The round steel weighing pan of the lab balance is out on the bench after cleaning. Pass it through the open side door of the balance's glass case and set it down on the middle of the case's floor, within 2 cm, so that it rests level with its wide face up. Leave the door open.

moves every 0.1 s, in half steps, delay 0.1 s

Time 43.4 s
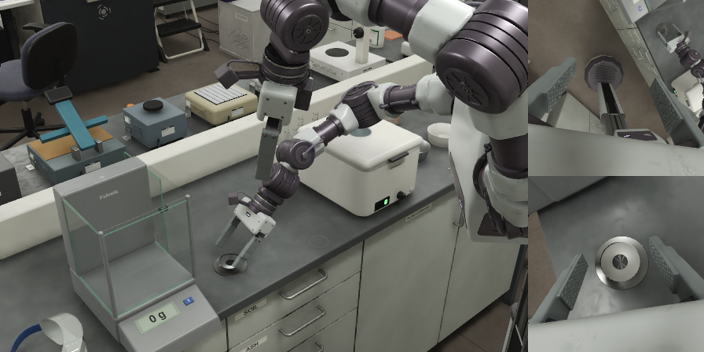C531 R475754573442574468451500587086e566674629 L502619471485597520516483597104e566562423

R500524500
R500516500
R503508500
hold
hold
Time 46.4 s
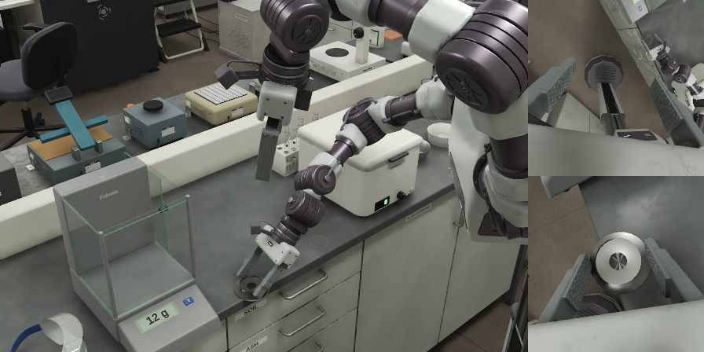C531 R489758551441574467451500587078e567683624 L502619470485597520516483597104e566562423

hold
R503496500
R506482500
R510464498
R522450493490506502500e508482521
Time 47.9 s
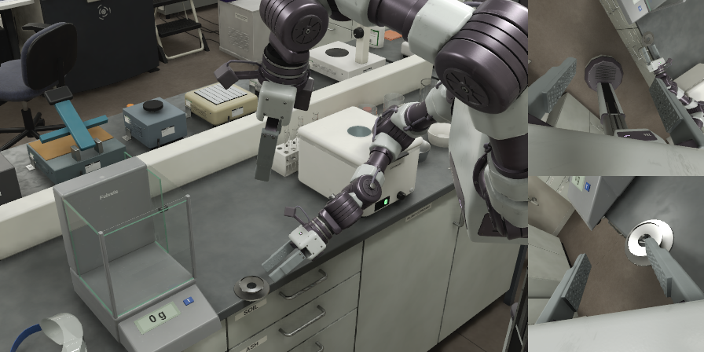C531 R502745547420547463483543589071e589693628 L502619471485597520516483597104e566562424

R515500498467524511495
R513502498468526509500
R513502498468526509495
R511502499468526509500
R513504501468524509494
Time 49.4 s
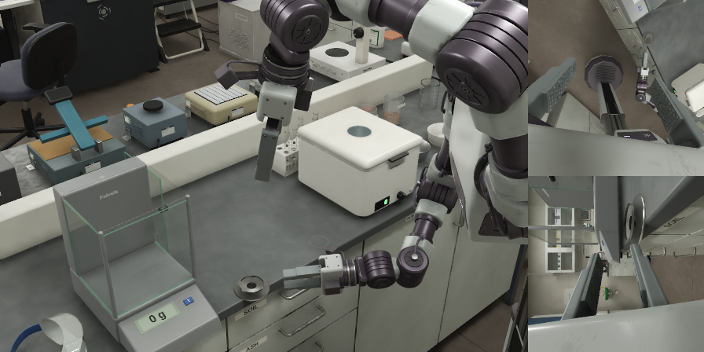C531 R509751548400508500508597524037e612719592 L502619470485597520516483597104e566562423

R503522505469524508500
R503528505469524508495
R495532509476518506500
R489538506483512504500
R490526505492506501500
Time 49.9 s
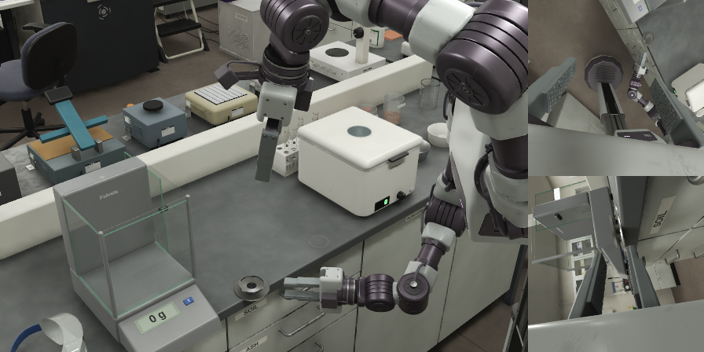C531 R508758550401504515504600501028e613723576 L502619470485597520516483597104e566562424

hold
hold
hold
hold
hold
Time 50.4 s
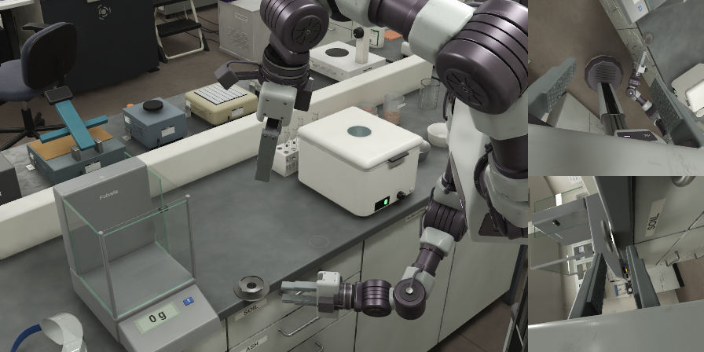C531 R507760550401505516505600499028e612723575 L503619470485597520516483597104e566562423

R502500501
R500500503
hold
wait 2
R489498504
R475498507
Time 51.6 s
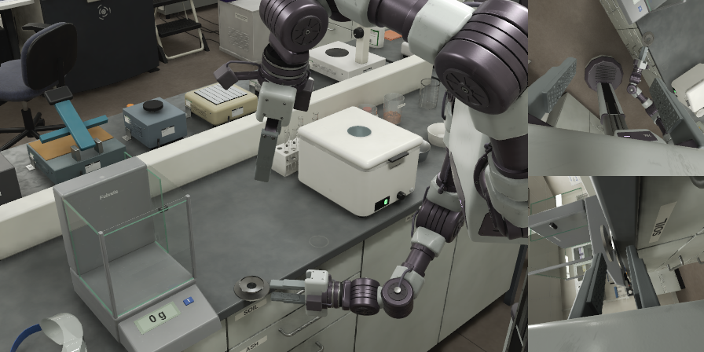C531 R499760551402505517505600499028e607723574 L502619470485597520516483597104e566562423

hold
hold
hold
hold
hold
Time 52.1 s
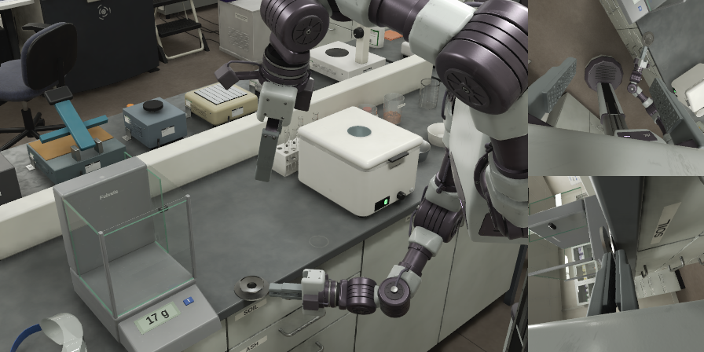C531 R498759552402505517505600499003e606723574 L502619470485597520516483597104e566562423

hold
R503496503
R503484503
R500466503
R498438506e495496539
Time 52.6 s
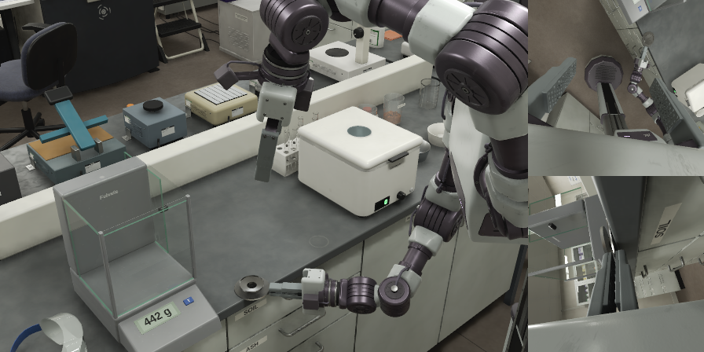C531 R498758552402505517505600499003e607723576 L502619470485597520516483597104e566562423

R492418512497500500500
R487416515486500501500
R481426518470502503500
R481444515449504506500
R486462509447504506500
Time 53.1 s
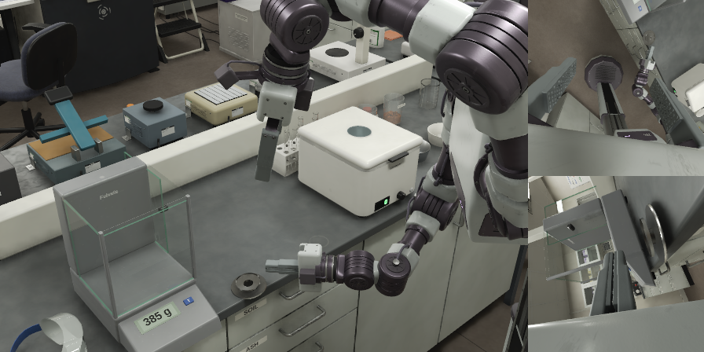C531 R496741554402507517505599490000e606722585 L503619470485597520516483597104e566562424

hold
R502496501490502502500
hold
hold
R508498499487500502540
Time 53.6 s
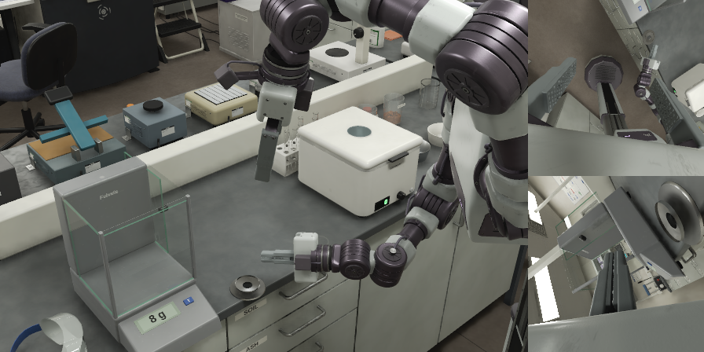C531 R494737556402508517502594466000e606722585 L502619470485597520516483597104e566562424

R515500498471502506540
R521504494454504510540
R521510492441506512540
R515516492434506514540
R507522492434504514540
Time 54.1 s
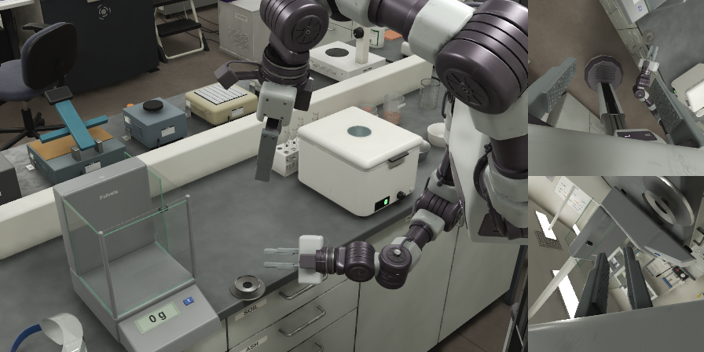C531 R497738554402508517495577436029e612723582 L503619470485597520516483597104e566562424

R498526496434504514540
R491528495433506513540
R484532497431506514534e491504468
R480532498434506514500e484504470
R479530503444504512500
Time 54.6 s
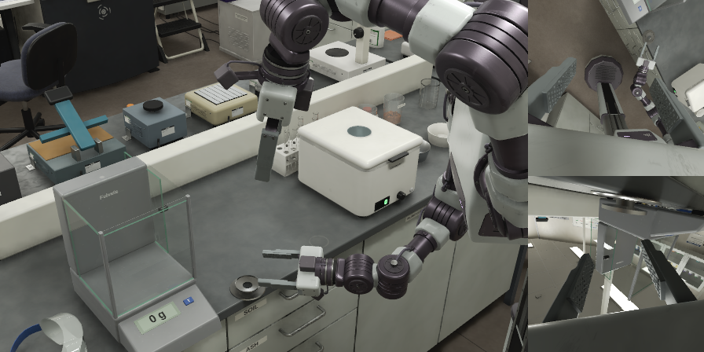C531 R495746553402505518484528405074e611724574 L502619470485597520516483597104e566562424

R480526501455504509500
R483522504472502505500
R485518502
hold
R499502502500500500500
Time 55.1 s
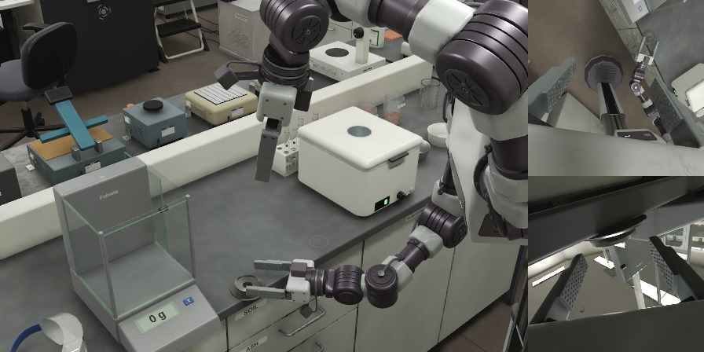C531 R490752553402505519481500402086e608724570 L502619470485597520516483597104e566562424

hold
hold
hold
R495504503
R487508502
R485512502
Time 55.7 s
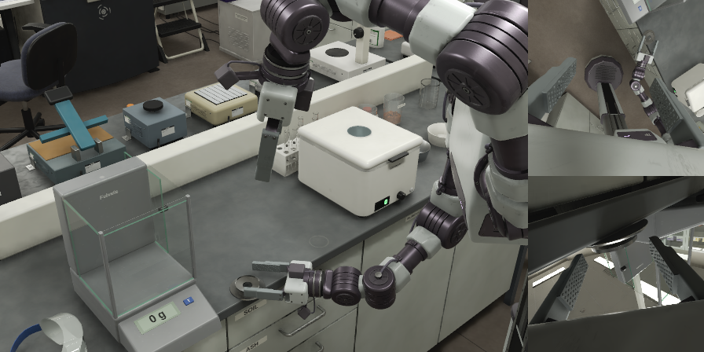C531 R489753554402505519481500402086e607724569 L503619470485597520516483597104e566562424

R487514502
R493514505
R499510502500500500460
R502504501500500500460
R502500501500500500460
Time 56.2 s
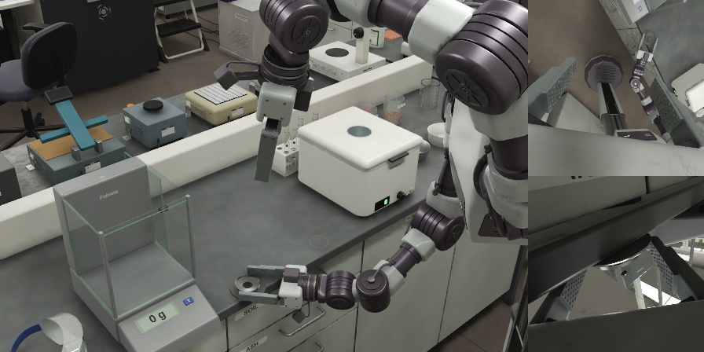C531 R486756554402505519481500402080e604724567 L502619470485597520516483597104e566562424

R503498503500500500460
R503500503500500500460
R503500500500500500460
R502500501500500500490
R502500501500500500490
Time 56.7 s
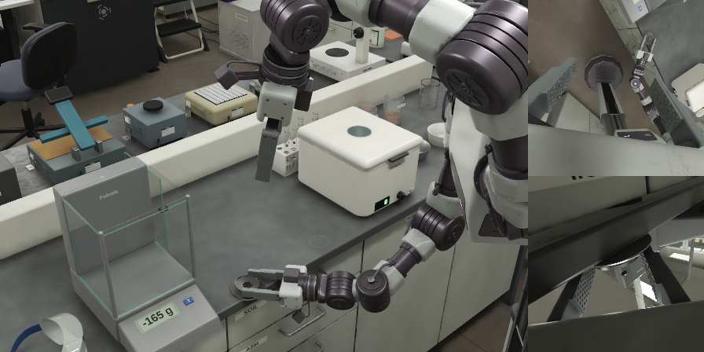C531 R486756554402505519481500402059e604724567 L503619470485597520516483597104e566562424

R502496501500500500490
R502484501
R502466501
R500438503
R499418504503500500500
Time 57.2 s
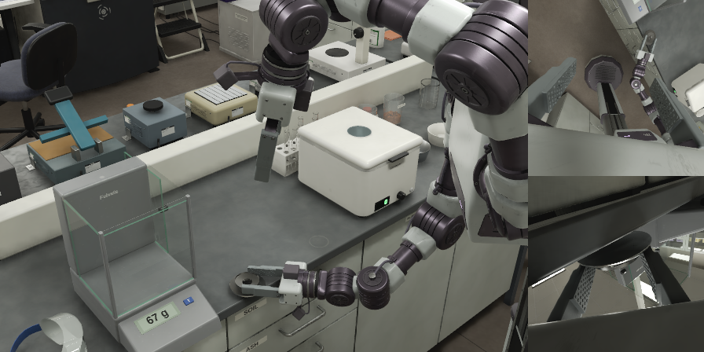C531 R486752554402506519481500402059e605724569 L502619470486597520516483597104e566562424

R496428507525498496500
R495450509552496490500
R492472509571496485500e474494530
R492482509577496482500e469492526
R492488506578496478500e469492523
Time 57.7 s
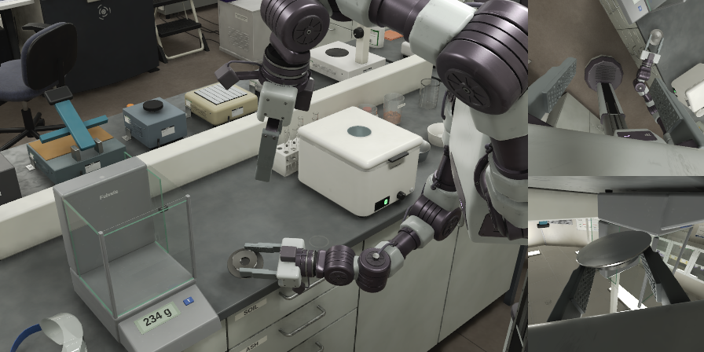C531 R484738556402507519486544411059e603723578 L502619470485597520516483597104e566562424

R492490509578496475500
R492494509579494474500
R492496512578492472500
R491498513576492471500
R490502515575490470500
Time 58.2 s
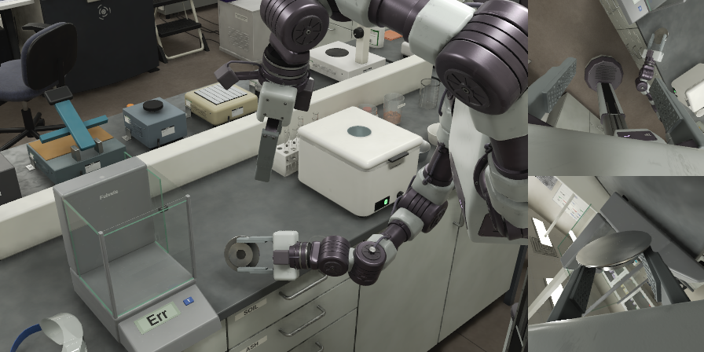C531 R482737558404516522506591459059e596721583 L503619470485597520516483597104e566562424

R487504515574488467500
R487506515574486467500
R487506515574484467500e459484522
R490510515572482467500e459482522
R487510518572480467500
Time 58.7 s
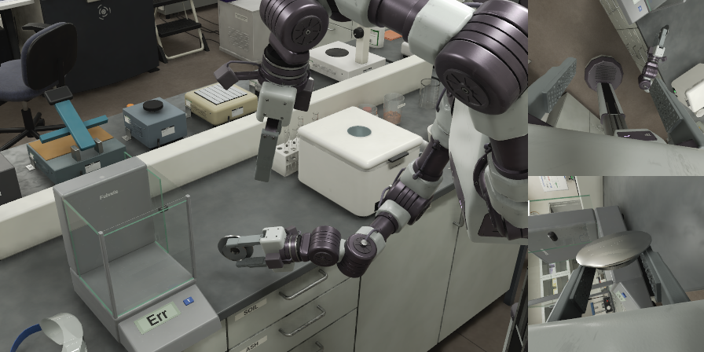C531 R478739561407528524532593517059e590718586 L502619470485597520516483597104e566562424

R487512515572478467500
R487514515572476467500
R487516515572474467500
R487518515570472469500
R487518515572470470500
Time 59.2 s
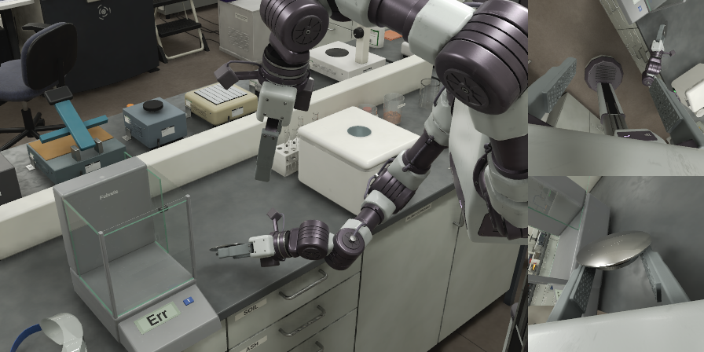C531 R474744565412539527544546577059e579713593 L502619470485597520516483597104e566562423

R487522515570468471500
R487524515565468475500
R487536515543478484500
R488544514
R493542508
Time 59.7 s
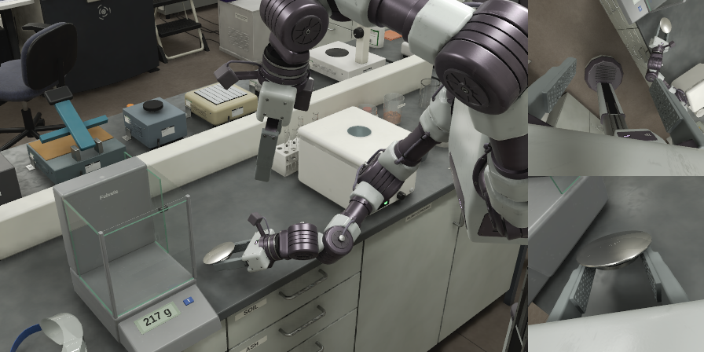C531 R470752569413542527530500596059e574709596 L502619470485597520516483597104e566562423

R497530503500500500500
R502518501
R502512501
hold
hold
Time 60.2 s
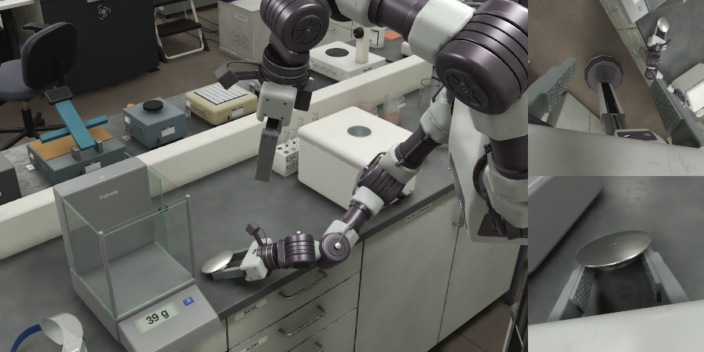C531 R469758570413542527530500595059e574710594 L502619470485597520516483597104e566562423

hold
hold
hold
R503496500
hold
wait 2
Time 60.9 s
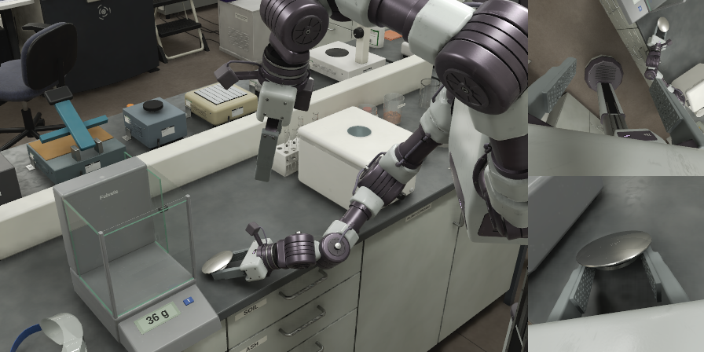C531 R469758570413542527530500596059e574710594 L502619470485597520516483597104e566562423

R503498500500500500540
R503498500500500500540
R503498500500500500540
R503498500500500500539
hold
hold
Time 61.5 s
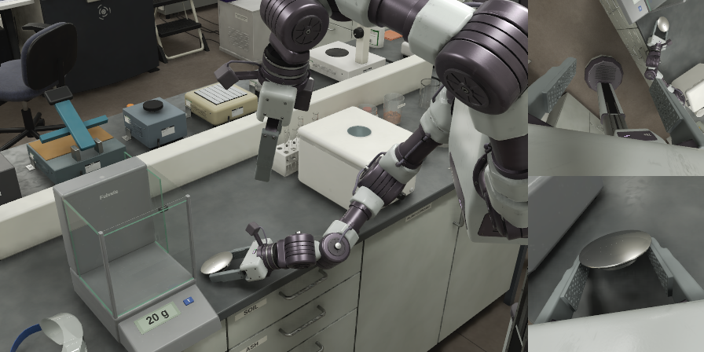C531 R470758570414543527530500596086e574710594 L502619470485597520516483597104e566562423

hold
hold
R503490500
R506474500
R514456502490504505500
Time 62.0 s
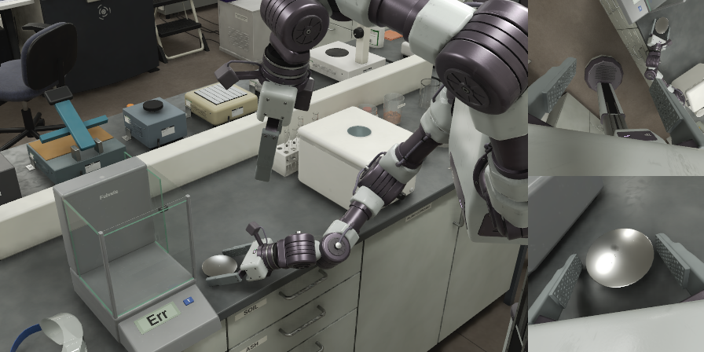C531 R470756569414543527529500596104e574709595 L502619470485597520516483597104e566562423

R529444504474512509500
R537448503457520516500
R536458502446522522500e531508514
R533470502441520528500
R530478500440518529500
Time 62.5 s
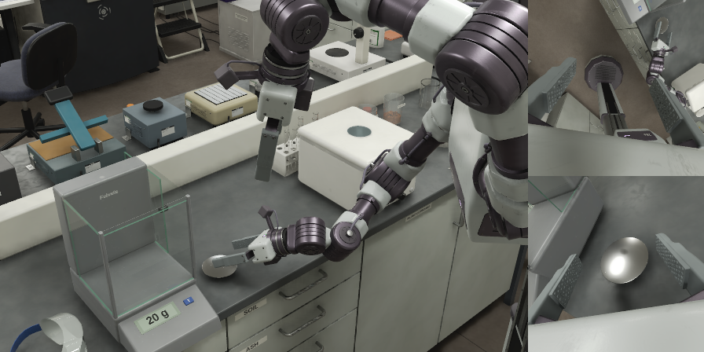C531 R477745570412540525539533586104e582710600 L503619470485597520516483597104e566562423

R530484500438514528491
R528484498437512530500
R527486500437508530484
R525488498437506530500
R527492500435502528493
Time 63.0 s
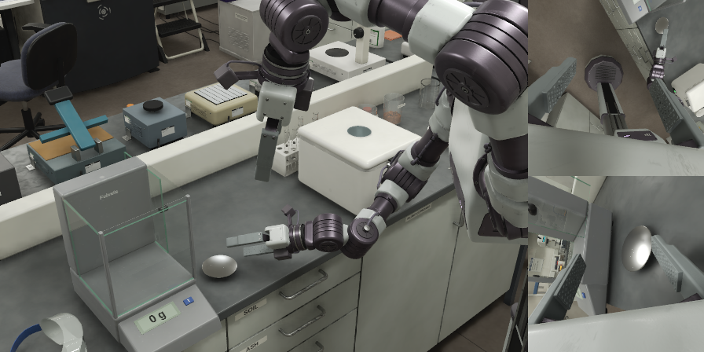C531 R483741570405529515533580550086e594713604 L502619470485597520516483597104e566562424

R528496495434498527500
R525498498442496524500e531496519
R523504499452494522500e522496514
R515510498467492516500
R510518498482492511500
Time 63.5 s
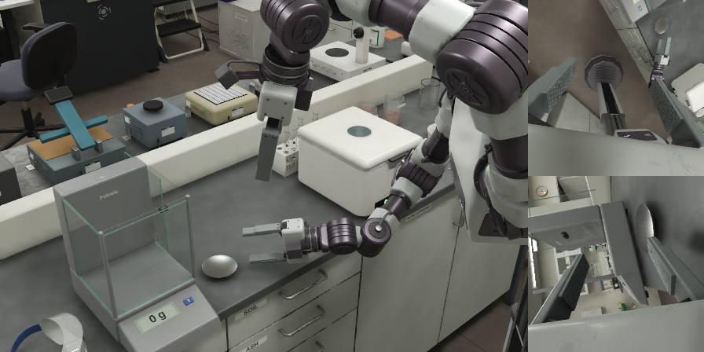C531 R489741569401513503513599504082e602712608 L503619470485597520516483597104e566562424

R504514501495494506500
R502506501500498503500
hold
R501498498
hold
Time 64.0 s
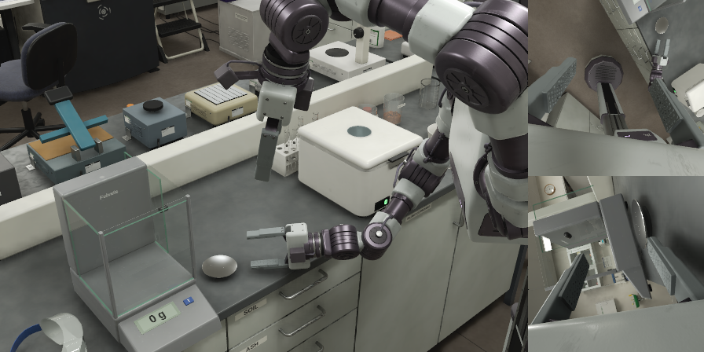C531 R489744569400509499509600500082e602712607 L502619470485597520516483597104e566562424

hold
R498502499500506500500
R494506498500512500500
R486508495500514500500
R481506497502512501500
R486504498502508501500
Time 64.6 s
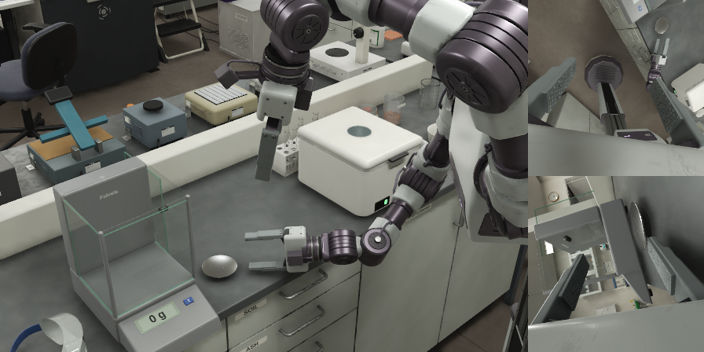C531 R487745569401509506509600499082e600716600 L503619470485597520516483597104e566562424

R496502499500504500500
hold
hold
hold
R502500501
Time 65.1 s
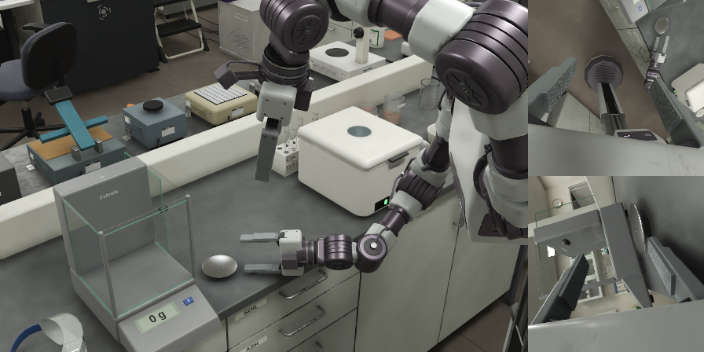C531 R486745568401509509509600499082e600716599 L503619470485597520516483597104e566562424

R497502503
R495504503
R497506503
R502506501
R503506500500502500500
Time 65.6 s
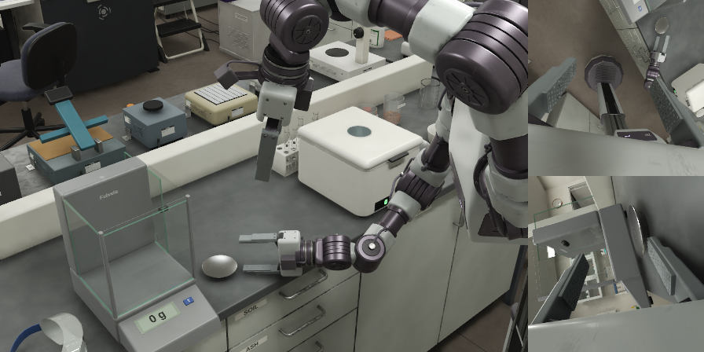C531 R485747569401509509508600499082e599716598 L502619470485597520516483597104e566562424

R503506500
R503498500500500500500
hold
hold
hold
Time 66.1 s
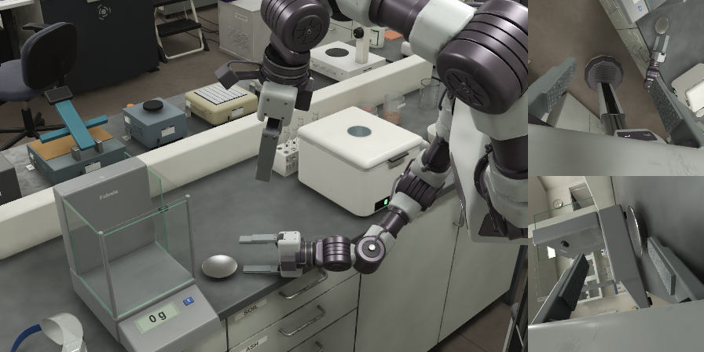C531 R485747569401508509508600499082e599716598 L502619470485597520516483597104e566562424

hold
hold
R492500501
R480500501
R473498503
R473498503
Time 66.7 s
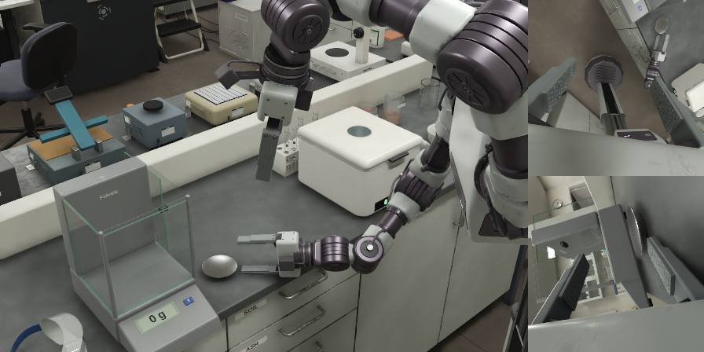C531 R483747569401509509508600499081e597716597 L503619470485597520516483597104e566562424

R476500503
R480500501
hold
hold
hold
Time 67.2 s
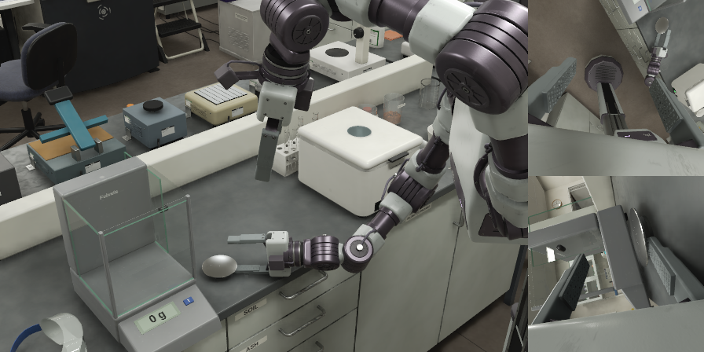C531 R478747569401509509509600499081e594716596 L503619470485597520516483597104e566562424

R497498500500500497500
R494500500500500494490
R493500502499500492500
R496502502499500492479
R496502502499500492500
